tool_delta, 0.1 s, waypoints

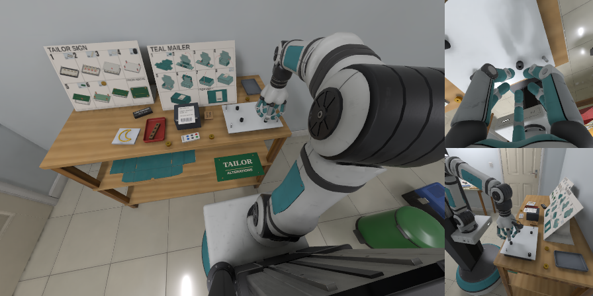R 207 468 512, 0 100 0, 31 0 -95, 35, tips 0 -26 147, 25 -8 146, 15 21 147, -15 21 146, -25 -8 147. Base. Head -11 55. Camera 1363, 0 82 57, 100 0 0

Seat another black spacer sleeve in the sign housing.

R506494512499500502501t500500500i499500500m500501500r500500500l501501500 B500499500 E502500
